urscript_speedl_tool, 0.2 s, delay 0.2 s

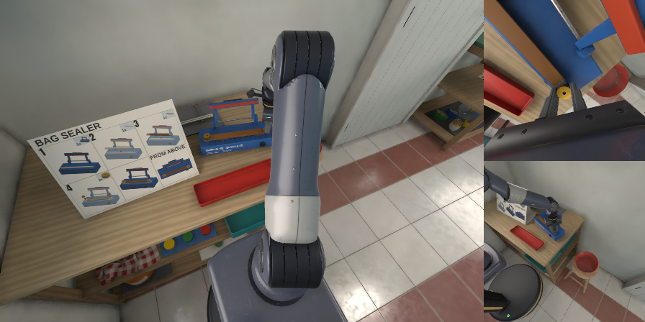R 107 630 621, 0 100 0, 20 -1 98, 25. Base. Head -22 54. Camera 724, 0 81 58, 100 0 0

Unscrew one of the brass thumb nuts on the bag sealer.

speedl(in_tool([0.000, 0.000, 0.000, -0.01, 0.01, -2.06]), a=5)
rq_move(255)
set_base([0.000, 0.000, 0.00])
set_head([0.00, 0.00])
